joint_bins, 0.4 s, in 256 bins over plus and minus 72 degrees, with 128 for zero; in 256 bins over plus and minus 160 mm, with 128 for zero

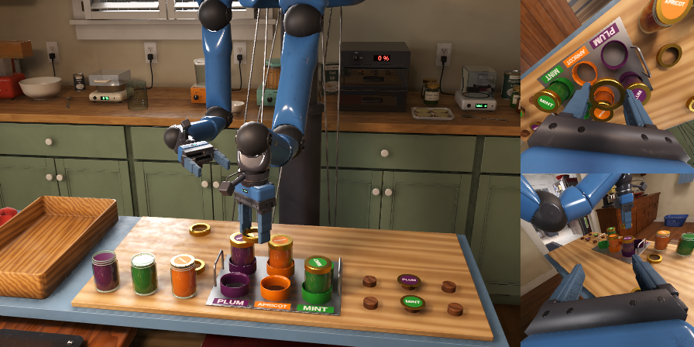R joints -28 -5 105 73 -60 107, 383 157 184, 8 98 -17, 100 -8 0, 86. L joints 33 29 86 0 -113 144, 516 504 152, 3 2 -100, -4 -100 -2, 59. Torso joints 726. Base. Camera 1239 1386 731, -60 -71 -36, -76 65 -2

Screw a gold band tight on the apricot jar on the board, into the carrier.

128 128 128 128 128 128 233 113 146 96 129 138 152 135 128 128 128 128
